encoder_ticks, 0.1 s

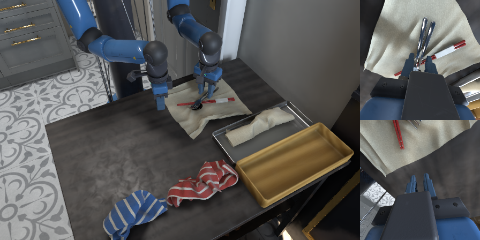R joints -28 9 100 0 -109 -47, 439 -28 58, 0 0 -100, 96 -27 0, 20. L joints -8 2 104 0 -107 127, 444 166 36, 0 0 -100, 87 49 0, 30. Torso joints 650. Base. Camera 1104 -284 790, -58 30 -76, 46 89 -1
1734,2150,3189,2048,805,1517,20,1961,2076,3235,2051,835,3490,30,650,0,0,2048

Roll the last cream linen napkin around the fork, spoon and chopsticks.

1734,2150,3189,2048,805,1517,20,1956,2072,3216,2051,859,3494,27,650,0,0,2048
